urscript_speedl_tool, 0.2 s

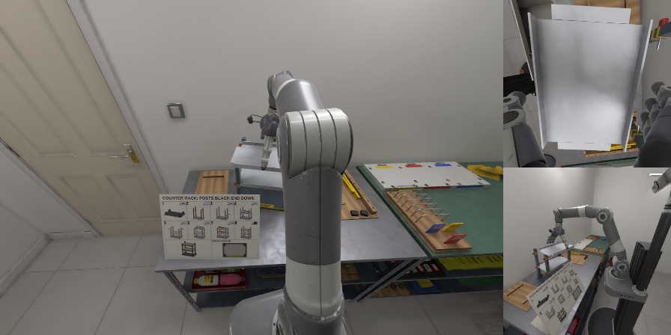R 65 433 636, -14 99 2, 16 0 99, 152, tips 0 -114 160, 30 113 163, 0 112 163, -30 112 163. Base. Camera 805, 0 64 77, 100 0 0

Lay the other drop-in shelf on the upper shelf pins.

speedl(in_tool([-0.009, 0.001, 0.067, 0.00, 0.00, 0.00]), a=5)
rq_move(0)
set_thumb([0.000, 0.000, 0.000])
set_index([0.000, 0.000, 0.000])
set_middle([0.000, 0.000, 0.000])
set_ring([0.000, 0.000, 0.000])
set_base([0.000, 0.000, 0.00])
